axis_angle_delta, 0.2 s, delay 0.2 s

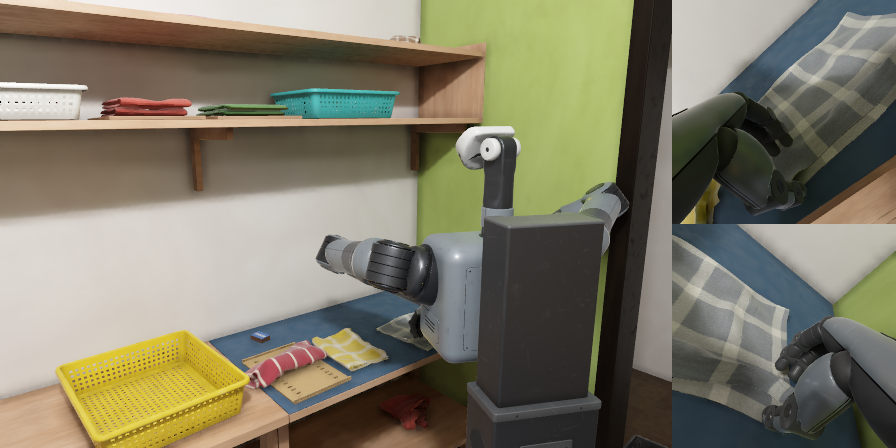R 555 -196 33, 10 2 -99, 95 31 10, 40, tips 17 18 123, 26 75 125, 6 75 125, -15 75 121. L 420 -5 32, 9 5 -99, -92 -39 -10, 40, tips 17 -18 124, 26 -75 124, 6 -75 125, -15 -75 121. Base. Camera -868 504 663, 96 -17 -20, -18 -98 -2

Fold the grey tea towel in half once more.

right position: -0.2 -0.1 0.1; gripper: 4.1; thumb: 0.0 0.0 0.0; index: 0.0 0.0 0.0; middle: 0.0 0.0 0.0; ring: 0.0 0.1 0.1
left position: -0.2 -0.1 0.0; gripper: 4.0; thumb: 0.0 0.0 0.0; index: 0.0 -0.1 0.0; middle: 0.0 -0.1 0.0; ring: 0.0 0.0 0.0
base: 0.0 0.0 0.0
